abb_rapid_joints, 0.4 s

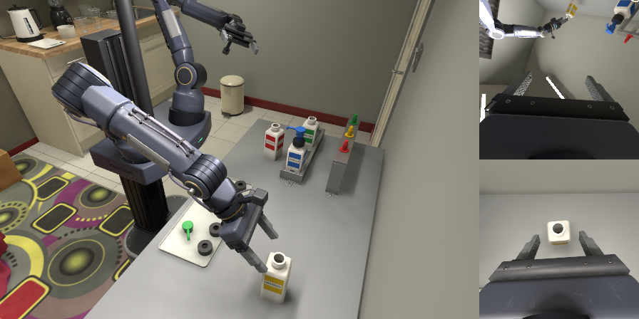R joints 35 37 25 77 -28 30 -14, 653 -394 169, 61 7 -79, 11 -99 0, 80. L joints 8 -30 -25 130 59 76 92, 293 206 405, 57 -82 -7, 74 55 -38, 110. Torso joints 526. Base. Camera 766 -763 722, -35 71 -62, 90 44 0
T_ROB_R: MoveAbsJ [34.9,37.0,24.8,76.8,-27.9,30.2,-13.6], vmax, fine, tool0;
T_ROB_R: g_MoveTo 79.6;
T_ROB_L: MoveAbsJ [7.7,-29.9,-25.4,130.3,59.3,76.2,91.6], vmax, fine, tool0;
T_ROB_L: g_MoveTo 110.0;
Set_torso [526.3];
Set_base [0.0,0.0,0.0];

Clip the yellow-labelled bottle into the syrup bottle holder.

T_ROB_R: MoveAbsJ [34.9,37.8,24.9,76.3,-28.0,30.2,-14.1], vmax, fine, tool0;
